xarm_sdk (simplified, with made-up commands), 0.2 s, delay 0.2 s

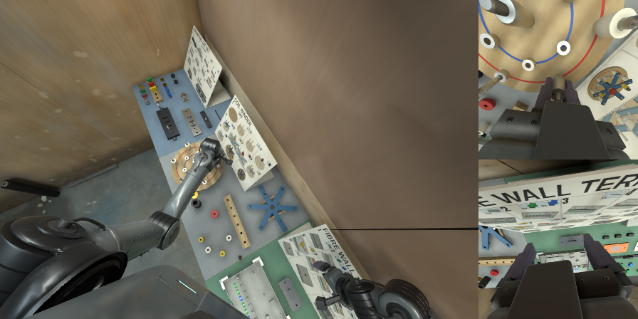R 221 -325 227, 0 0 -100, -50 -87 0, 94. L 443 294 83, 0 0 -100, 99 -17 0, 25. Base. Head 29 68. Camera 210 28 969, 33 18 -93, 48 -88 0
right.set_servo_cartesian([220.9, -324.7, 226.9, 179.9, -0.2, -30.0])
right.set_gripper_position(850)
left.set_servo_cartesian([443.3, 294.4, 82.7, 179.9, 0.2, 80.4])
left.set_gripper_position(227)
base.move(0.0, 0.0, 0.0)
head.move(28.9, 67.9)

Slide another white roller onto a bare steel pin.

right.set_servo_cartesian([220.8, -324.7, 226.9, 179.9, -0.1, -30.0])
left.set_servo_cartesian([443.3, 294.4, 81.7, 179.9, 0.1, 80.4])
left.set_gripper_position(381)
head.move(28.8, 67.9)
